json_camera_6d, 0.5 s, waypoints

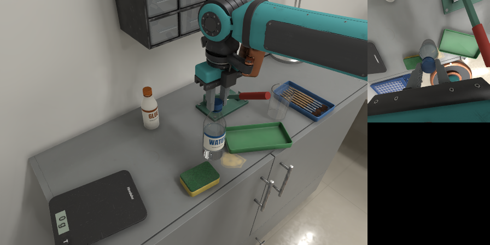R 85 -51 715, 2 73 68, 84 -38 38, 30. Camera 654, -2 -73 -68
{"arm": {"position": [0.085, -0.051, 0.715], "rotation": [-0.537, -0.570, 0.622, 0.843, -0.377, 0.383], "gripper": 0.030}}

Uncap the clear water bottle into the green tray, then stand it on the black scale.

{"arm": {"position": [0.084, -0.083, 0.685], "rotation": [-0.595, -0.540, 0.595, 0.804, -0.416, 0.426], "gripper": 0.000}}
